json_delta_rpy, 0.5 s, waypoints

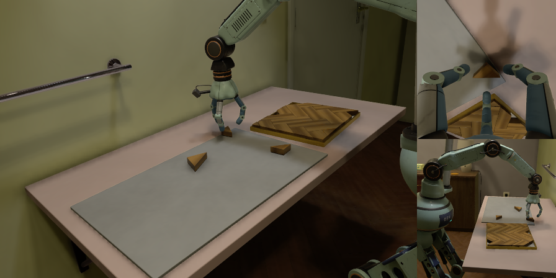R 516 339 53, 0 -1 -100, 72 -70 1, 68, tips 0 -42 147, 36 21 147, -36 21 146. Base. Camera -490 782 478, 86 -32 -40, -38 -92 -9

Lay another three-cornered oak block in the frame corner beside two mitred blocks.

{"arm": {"position": {"x": 0.1, "y": 2.5, "z": -0.7}, "rotation": {"roll": 0.3, "pitch": 0.2, "yaw": 0.3}, "thumb": {"thumb_x": 0.0, "thumb_y": -0.3, "thumb_z": -0.2}, "index": {"index_x": 0.9, "index_y": 0.7, "index_z": 0.0}, "middle": {"middle_x": -0.4, "middle_y": 0.1, "middle_z": 0.0}}}
